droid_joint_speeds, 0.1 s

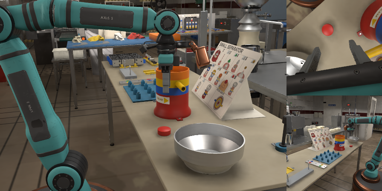R joints 33 -20 116 0 84 10, 387 -213 166, 0 1 -100, 68 73 1, 68. Camera -234 -986 445, 53 79 -30, 83 -56 -3

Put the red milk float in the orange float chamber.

[0.14, 0.02, 0.39, 0.00, -0.42, -0.23, 0.38]
